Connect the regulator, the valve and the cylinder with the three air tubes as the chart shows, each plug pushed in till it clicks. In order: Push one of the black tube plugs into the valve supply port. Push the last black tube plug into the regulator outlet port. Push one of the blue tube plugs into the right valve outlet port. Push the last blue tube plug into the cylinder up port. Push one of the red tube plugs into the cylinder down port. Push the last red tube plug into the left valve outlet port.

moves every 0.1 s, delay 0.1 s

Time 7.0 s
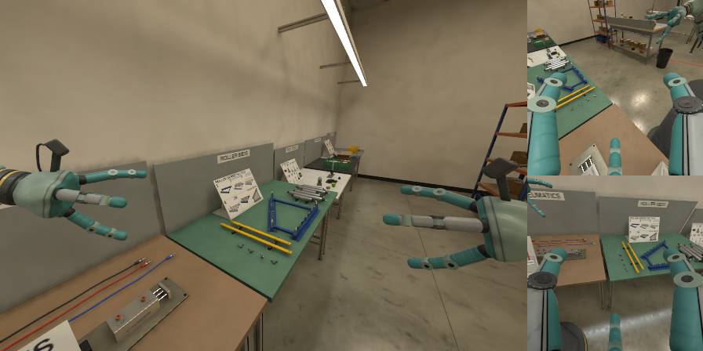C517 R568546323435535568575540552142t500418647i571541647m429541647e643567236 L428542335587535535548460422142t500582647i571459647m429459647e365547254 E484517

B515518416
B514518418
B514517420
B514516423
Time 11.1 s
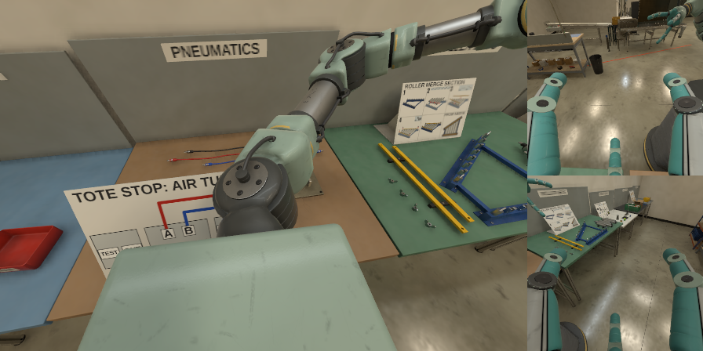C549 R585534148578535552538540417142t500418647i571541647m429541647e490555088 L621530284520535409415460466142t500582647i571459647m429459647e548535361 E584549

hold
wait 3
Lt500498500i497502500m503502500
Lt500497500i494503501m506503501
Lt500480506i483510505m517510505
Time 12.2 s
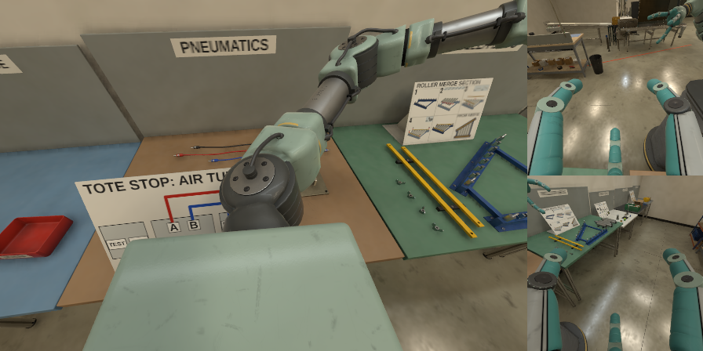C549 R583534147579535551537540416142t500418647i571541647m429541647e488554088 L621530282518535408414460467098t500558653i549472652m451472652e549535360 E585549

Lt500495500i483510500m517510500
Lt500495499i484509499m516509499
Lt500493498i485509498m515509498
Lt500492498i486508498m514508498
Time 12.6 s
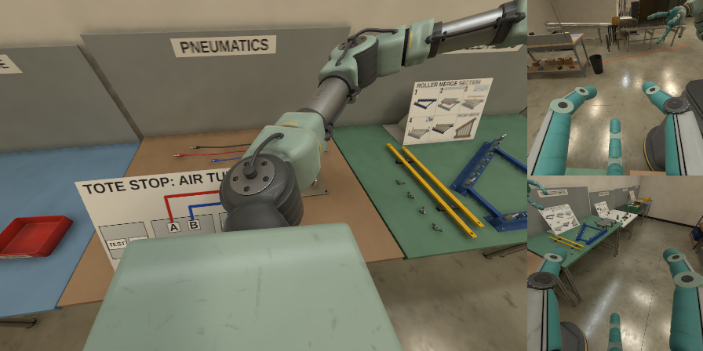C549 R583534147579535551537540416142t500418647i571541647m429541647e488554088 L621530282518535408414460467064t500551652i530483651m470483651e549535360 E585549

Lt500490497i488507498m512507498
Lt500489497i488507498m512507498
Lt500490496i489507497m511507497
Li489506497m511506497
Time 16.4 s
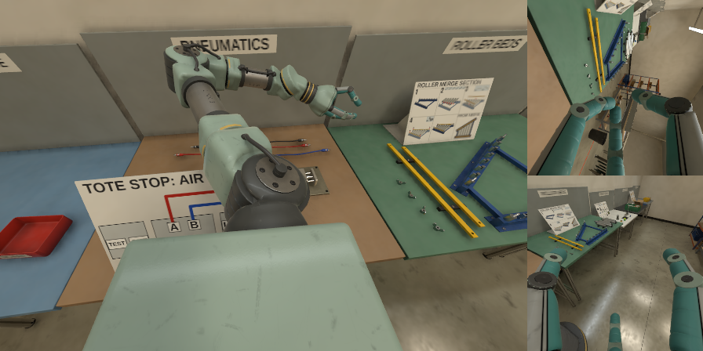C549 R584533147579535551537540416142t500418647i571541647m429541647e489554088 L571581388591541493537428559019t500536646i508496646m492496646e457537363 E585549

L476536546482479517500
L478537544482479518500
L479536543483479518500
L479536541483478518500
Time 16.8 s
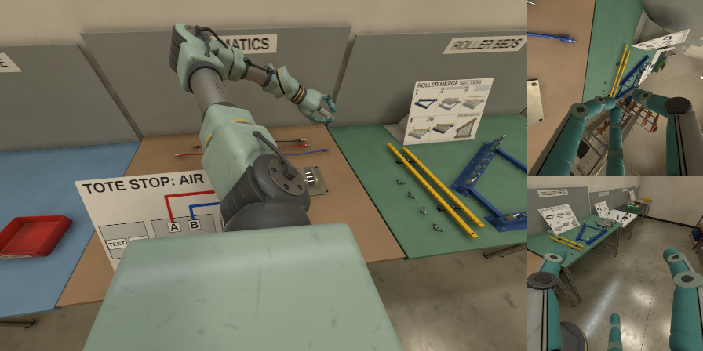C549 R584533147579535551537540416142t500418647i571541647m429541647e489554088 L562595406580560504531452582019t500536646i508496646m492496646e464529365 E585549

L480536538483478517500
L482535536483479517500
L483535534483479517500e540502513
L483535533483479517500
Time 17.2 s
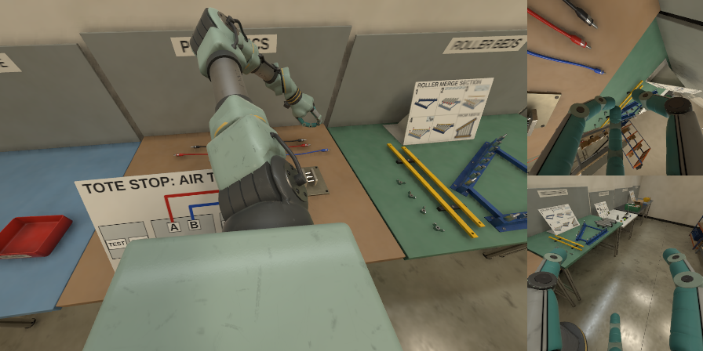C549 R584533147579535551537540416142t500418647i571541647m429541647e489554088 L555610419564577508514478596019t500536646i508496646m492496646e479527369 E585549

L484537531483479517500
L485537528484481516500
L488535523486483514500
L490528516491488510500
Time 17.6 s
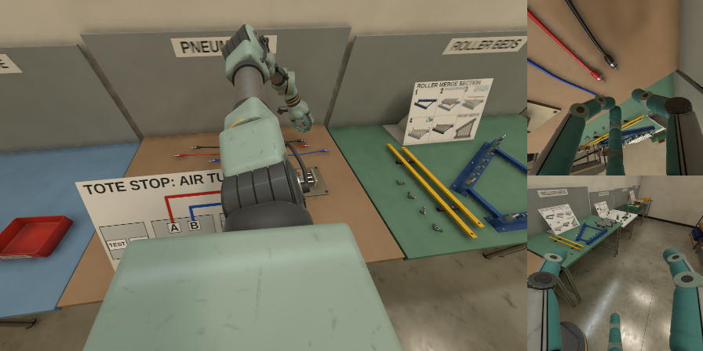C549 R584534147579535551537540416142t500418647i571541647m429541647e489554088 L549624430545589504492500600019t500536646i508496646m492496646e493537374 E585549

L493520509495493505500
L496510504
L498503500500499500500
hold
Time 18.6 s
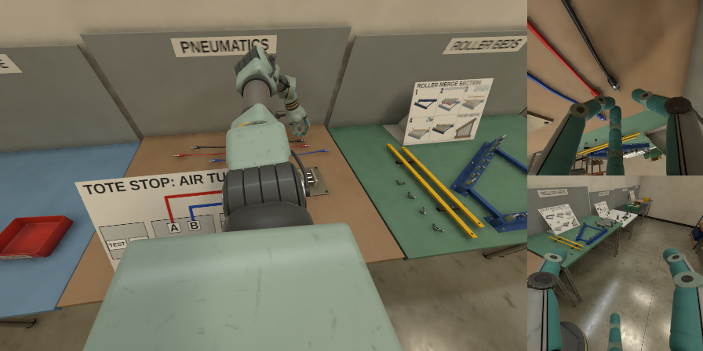C549 R584534147579535551537540416142t500418647i571541647m429541647e489554088 L547630433541591502486504599019t500536646i508496646m492496646e495543375 E585549

L499509496500502500500
L499514495501503500500
L499516495
L499515496
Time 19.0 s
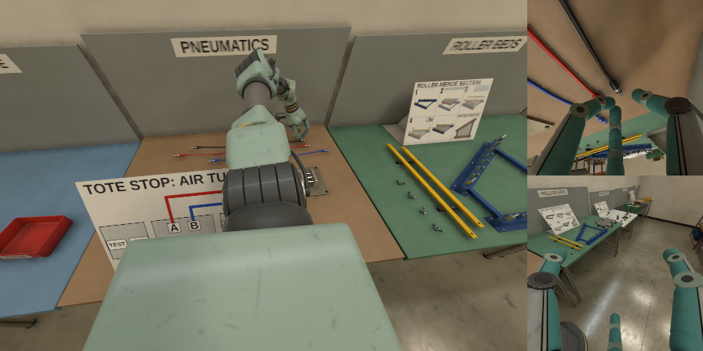C549 R584534147579535551537540416142t500418647i571541647m429541647e489554088 L547635431541591502489503599019t500536646i508496646m492496646e496546376 E585549

L499512498500501500500
L499510499
L499508499
L499505499
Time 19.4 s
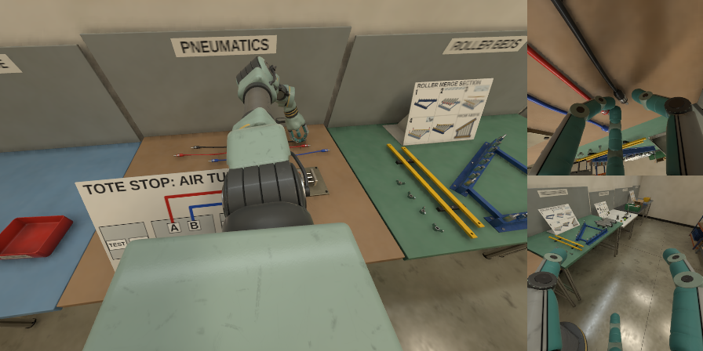C549 R584534147579535551537540416142t500418647i571541647m429541647e489554088 L547640431541591501490503599019t500536646i508496646m492496646e496550376 E585549

L499502499
hold
hold
hold
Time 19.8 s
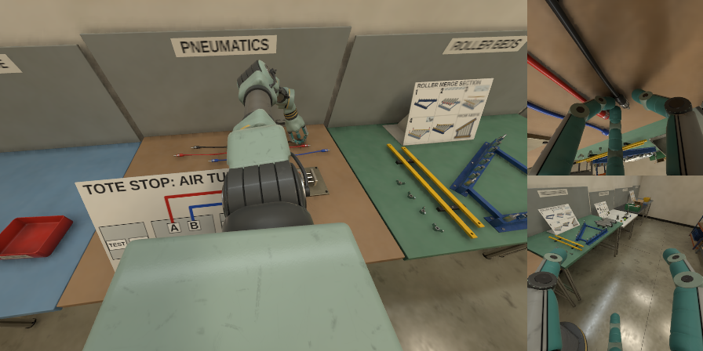C549 R584534147579535551537540416142t500418647i571541647m429541647e489554088 L547641431541591501490503599019t500536646i508496646m492496646e496551376 E585549

hold
hold
L500498499
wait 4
L499499499
L499500499
L499502499
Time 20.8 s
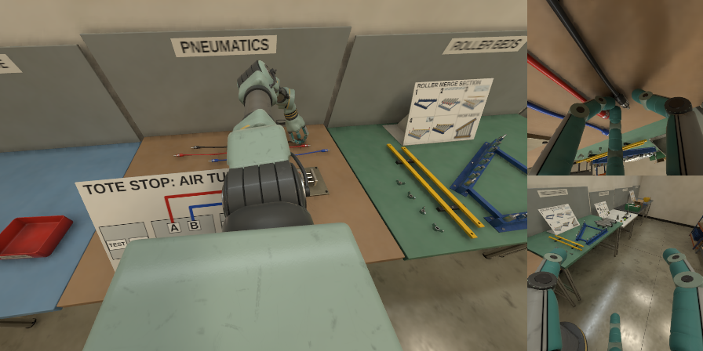C549 R584534147579535551537540416142t500418647i571541647m429541647e489554088 L547641431541591501490503599019t500536646i508496646m492496646e496551376 E585549

L499503499
L499504499i500500501
L499498499
Lt500500501i501499502
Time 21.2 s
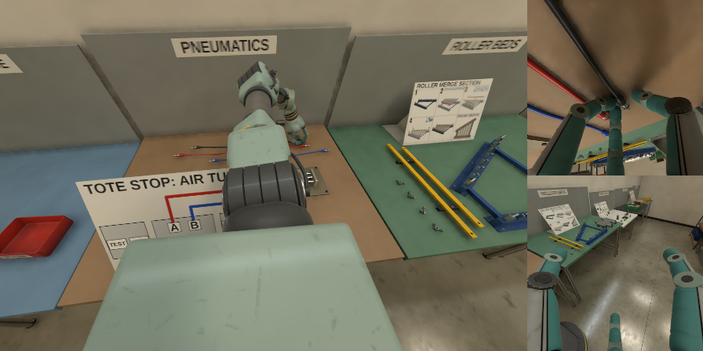C549 R584534147579535551537540416142t500418647i571541647m429541647e489554088 L547642431541591502490503599018t500536646i506497646m492496647e496552376 E585549

Li502499502
hold
Li502498501
Li503498501
Lt500494500i497502500m505502500
L498500499i497502500
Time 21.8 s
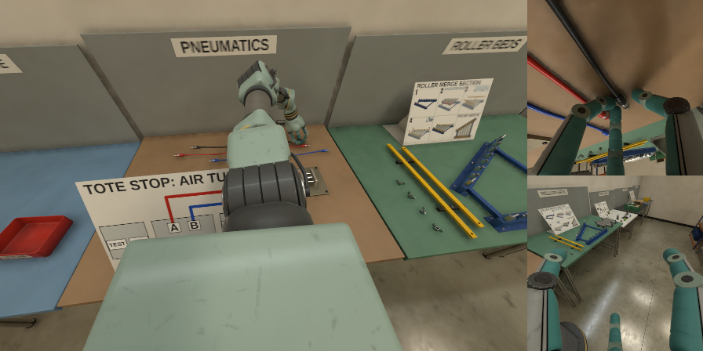C549 R584534147579535551537540416142t500418647i571541647m429541647e489554088 L547641431541591501490503599018t500535647i506496647m492496647e496551376 E585549

L498501499t500493500
Lt500493500m504501499
Lt500494499
Lt500493499
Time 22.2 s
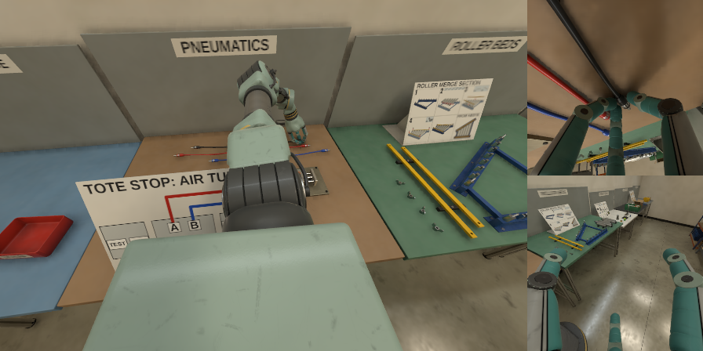C549 R584534147579535551537540416142t500418647i571541647m429541647e489554088 L547641431541591502490503599010t500526647i505497647m492497648e496551376 E585549

Lt500494499
Lt500496499i494504497m509503496
Lt500489495i484509489m519509488
Lt500482490i476515480m528514478
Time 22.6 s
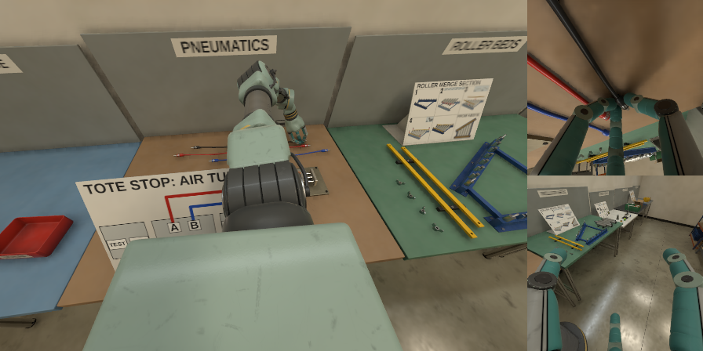C549 R584534147579535551537540416142t500418647i571541647m429541647e489554088 L547642431541591501490503599007t500523647i504497647m493498648e496551376 E585549

Lt500479489i473516477m530515475
Lt500480490m530515476
Lt500481491
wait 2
L498486499
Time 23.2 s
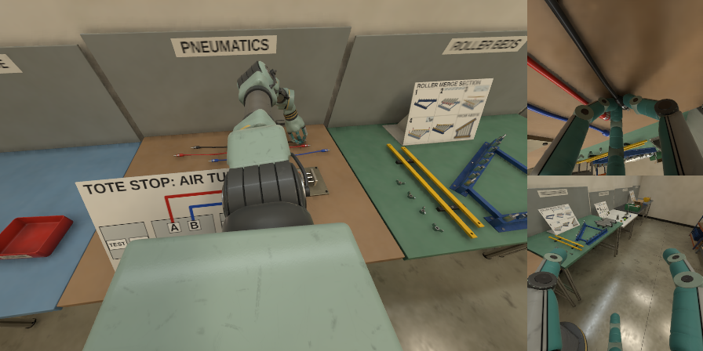C549 R584534147579535551537540416142t500418647i571541647m429541647e489554088 L547642431541591501490503599005t500521645i504498646m494499647e496552376 E585549

L495470498499499502500
L487454494498499511500t500483492i476514481m527513480
L478449485497499521500t500486494i479512484m524511483
L469454475496499529500t500484493i477513482m526512481
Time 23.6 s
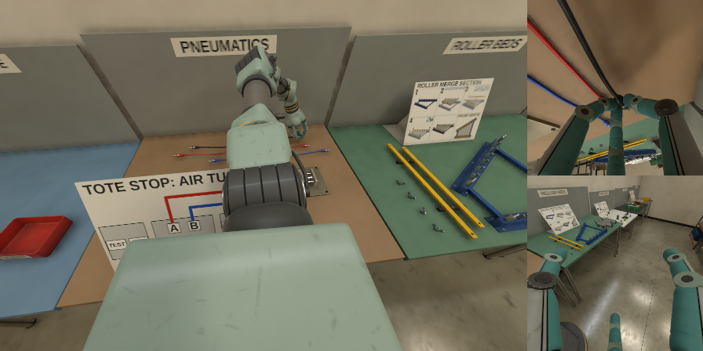C550 R584534147579535551537540416142t500418647i571541647m429541647e489554088 L543629428530595500488504599005t500521645i504498647m494499648e496538374 E585549

L462464466496499532500t500482492i474514479m528514478
L456474458495499531500t500480490i473515477m529514476
L453480453496499530500
L451483449496499528500
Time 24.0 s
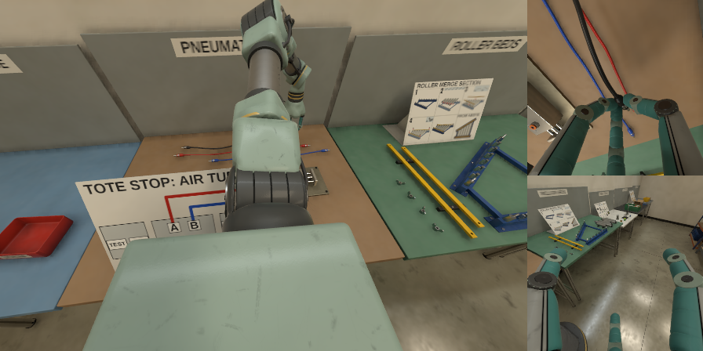C549 R584534147579535551537540416142t500418647i571541647m429541647e489554088 L527619415492600495485504599005t500521646i504498647m494499647e504518369 E585549

L451484447496500526500
L451485446496499524500t500481491
L452487445496499524500
L453488444496499524500
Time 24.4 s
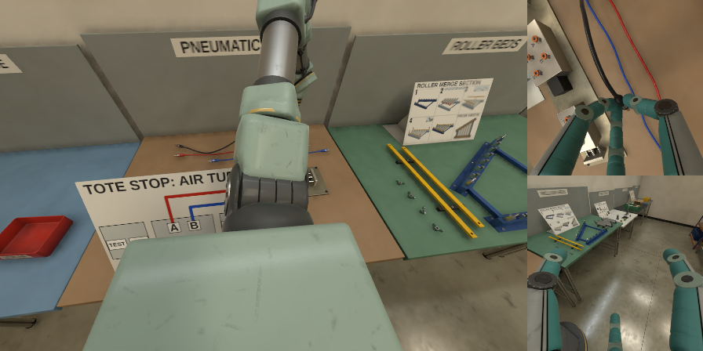C549 R584534147579535551537540416142t500418647i571541647m429541647e489554088 L509613395462592491483503599005t500521645i504498647m494499647e513504361 E585549

L454489443496499524500
L455490443496499524500
L455492443496499525500
L456496443495499527500
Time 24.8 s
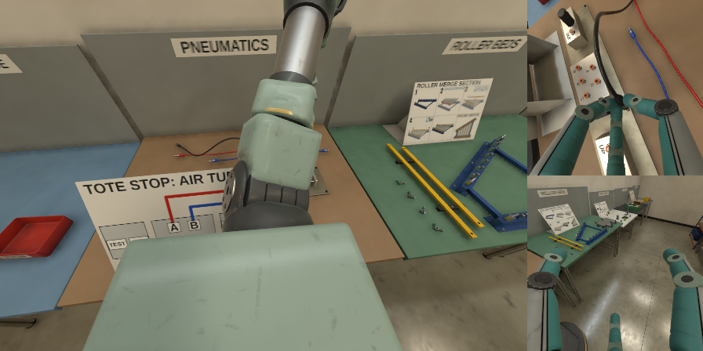C549 R584534147579535551537540416142t500418647i571541647m429541647e488554088 L492609374436575486482502598005t500521645i504498647m494499647e526500356 E585549

L457501444495499529500
L462510450496499528500e536546512
L469518459496499525500e516554522
L479522474498499517500t500486494i479512485m523511484e501548523
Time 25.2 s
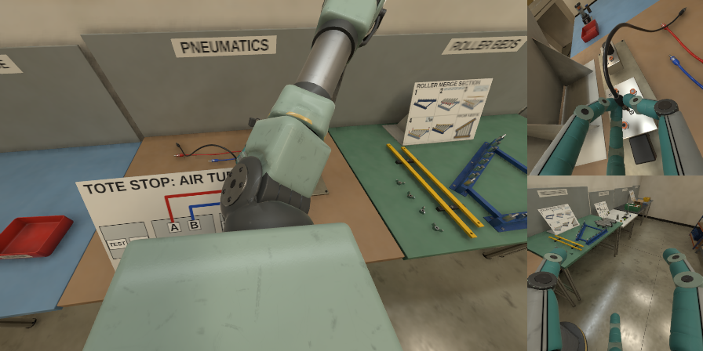C549 R584534147579535551537540416142t500418647i571541647m429541647e488554088 L477612356414548482480501598005t500521645i504498647m494499647e539515359 E585549

L488521487499499509500t500487494i480511485e495535518
L495513495e492518511
Le495507505
hold
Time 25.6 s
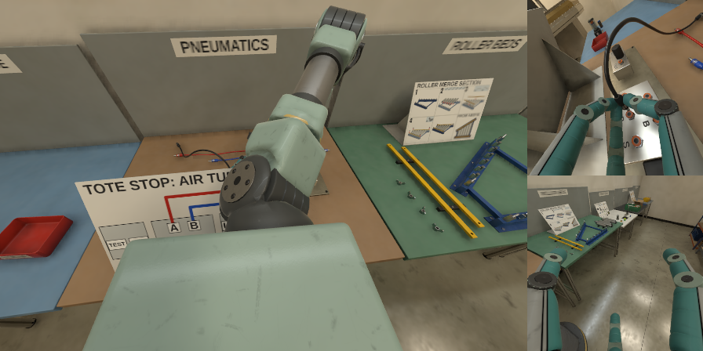C549 R584534147579535551537540416142t500418647i571541647m429541647e488554088 L475617352410540481479500598005t500522646i504498647m494499648e538524363 E585549

hold
hold
hold
hold
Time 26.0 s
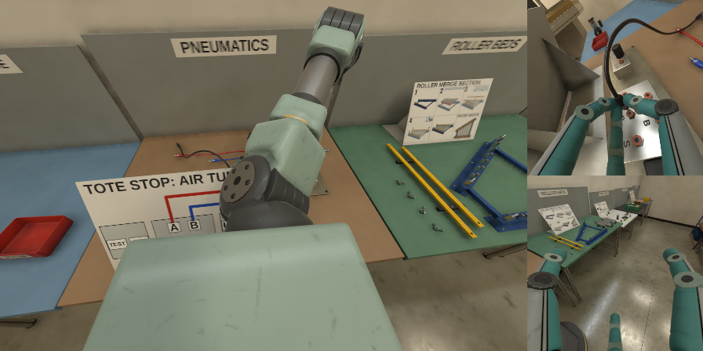C549 R584534147579535551537540416142t500418647i571541647m429541647e488554088 L475617352411541481479500598005t500522646i504498647m494499648e537524364 E585549

L499500501
L499500501
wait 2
L500505498501500502500t500485493i478512483m525512482e500510503
L501510497502500504500t500483492i476513481m526513480e499517506
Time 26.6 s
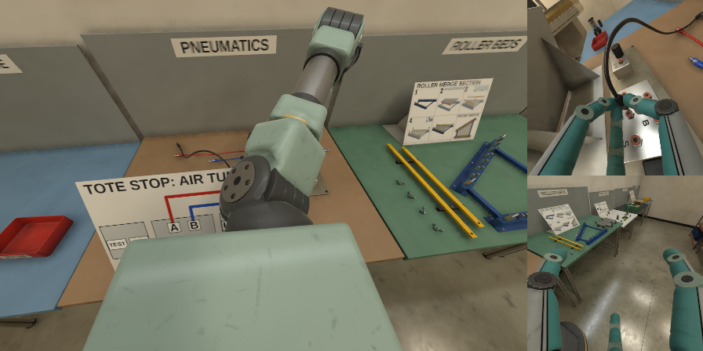C549 R584534147579535551537540416142t500418647i571541647m429541647e488554088 L475617352411541481479500598005t500522646i504498647m494499648e537525364 E585549

L500510497m527513480e495516507
L499506498e492509506
L498504499e489505506
L498503499e491504505
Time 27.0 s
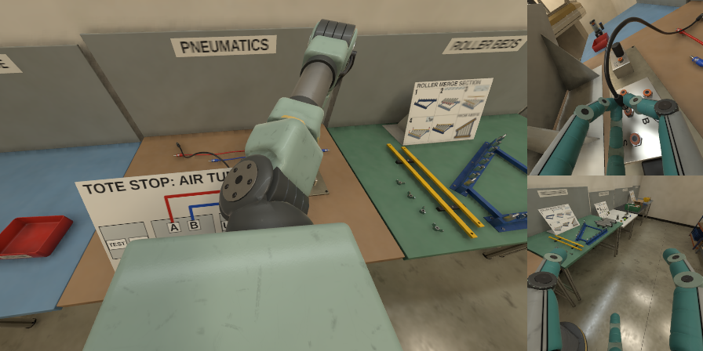C549 R584534147579535551537540416142t500418647i571541647m429541647e488554088 L475621351409538482479498598005t500521646i504498647m494499648e535529366 E585549

L498503499e490505505
L499503499e490505505
L499505500500500500500e489506506
L499506500t500481490i473515477m529514476e491506505
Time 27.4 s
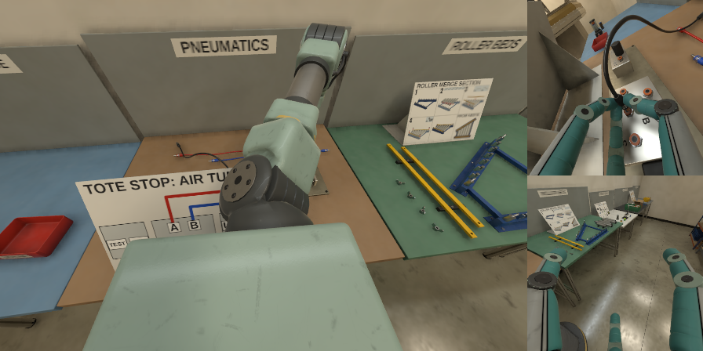C549 R584534147579535551537540416142t500418647i571541647m429541647e488554088 L475622351409537482479497598005t500521646i504498647m494499647e531530368 E585549

Lt500478489i470516474m531516473e493506504
Lt500476487i468518470m533517469
hold
Li468518470
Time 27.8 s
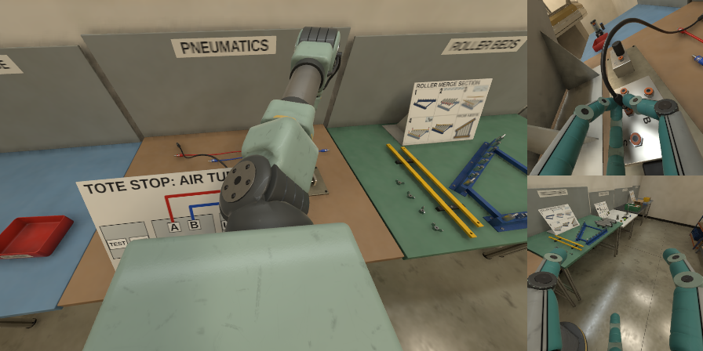C549 R584534147579535551537540416142t500418647i571541647m429541647e488554089 L475622351409537482479496598004t500521645i504498647m495500647e530531369 E585549

hold
L499503502t500477488
L499499503494500497500
L499494504490500497500
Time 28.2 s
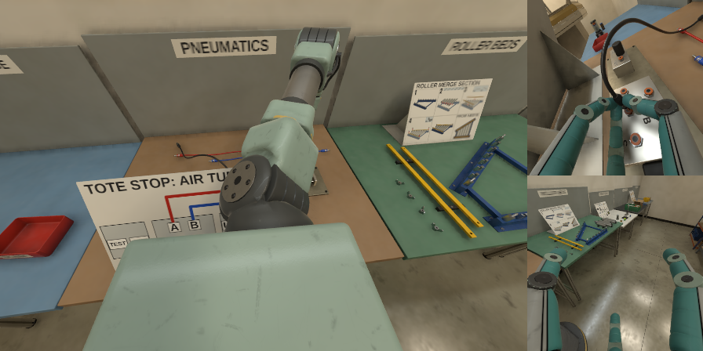C549 R584534147579535551537540416142t500418647i571541647m429541647e488554089 L475622351409537482479497598004t500520645i504498647m495499647e529531369 E585549

L499494503491500497500
L499495500t500479490i470517474m531516473
Lt500484493i476514481m526513480
hold
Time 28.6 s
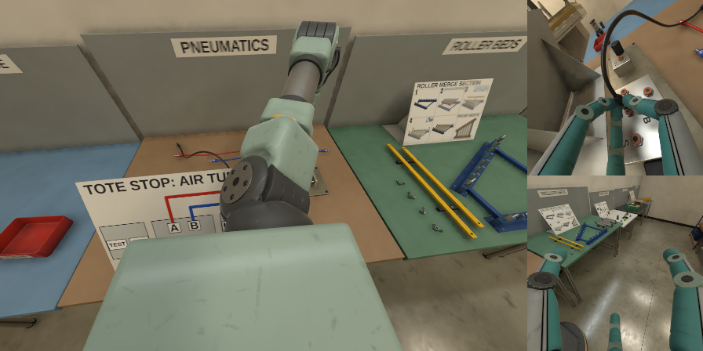C549 R584534147579535551537540416142t500418647i571541647m429541647e488554088 L475621351410538478479506598004t500521645i504498647m495499647e529529368 E585549

hold
hold
hold
L499501500
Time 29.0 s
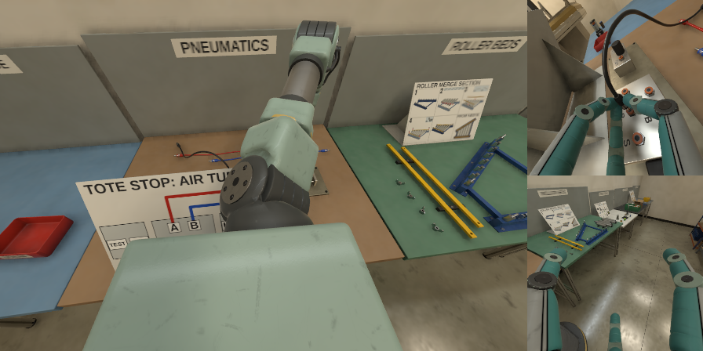C549 R584534147579535551537540416142t500418647i571541647m429541647e488554088 L475621351410538478479506598005t500521645i504498647m494499647e529529369 E585549

L499503500
L499504500
L499504500
L499504500
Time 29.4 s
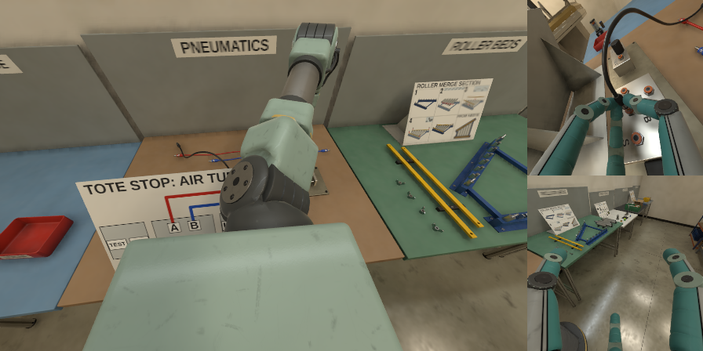C549 R584534147579535551537540416142t500418647i571541647m429541647e488554088 L475622351410538478479507598005t500521645i504498647m495499647e528530369 E585549

L499505500
hold
Lt500481491i472515477m528514477
Lt500478489i470516473m531516473
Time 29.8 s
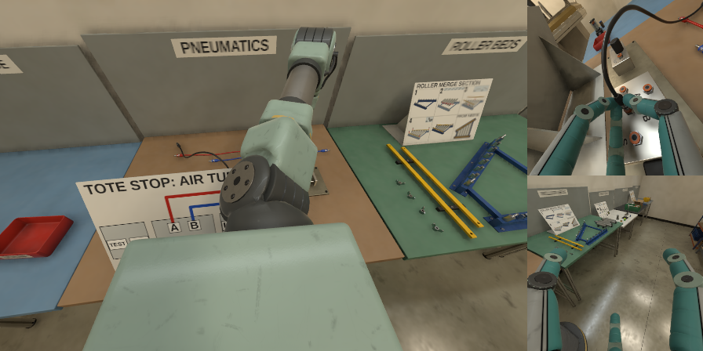C549 R584534147579535551537540416142t500418647i571541647m429541647e488554088 L475623351410537478479506598005t500521645i505498647m495499647e528531370 E585549

Lt500476487i467518469m533517469
L499501500i467518470
hold
L499504500
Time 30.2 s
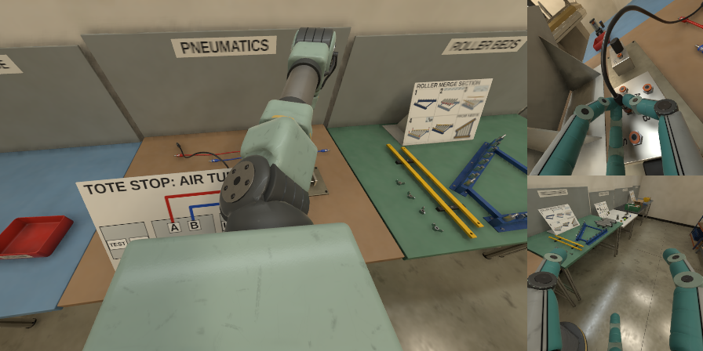C549 R584534147579535551537540416142t500418647i571541647m429541647e488554088 L475623351410537478479506598004t500520645i504498647m495499647e528531370 E585549

L499506500
L500507500
L500506500
L500506501
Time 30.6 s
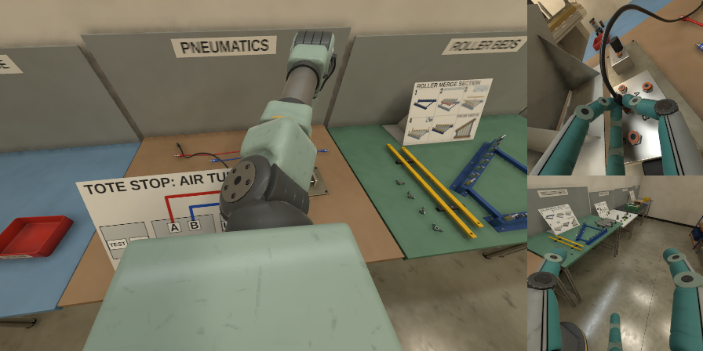C549 R584534147579535551537540416142t500418647i571541647m429541647e488554088 L475625351410537478479506598004t500520645i505498647m495499647e528533370 E585549

L500507501
L500507501
hold
hold
